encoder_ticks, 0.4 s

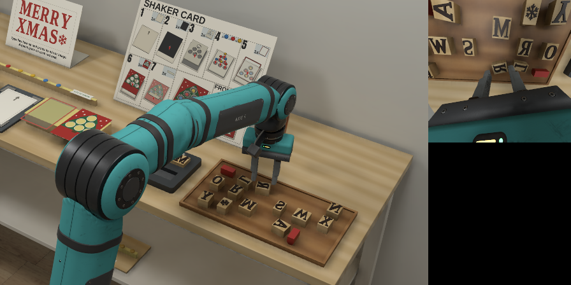R joints -1 13 95 0 72 -21, 780 10 857, 0 0 -100, -38 93 0, 38. Camera -375 -634 1923, 66 46 -59, 59 -81 4
2039,2198,3124,2048,2867,1805,38

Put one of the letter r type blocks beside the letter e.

2038,2200,3129,2048,2862,1806,10
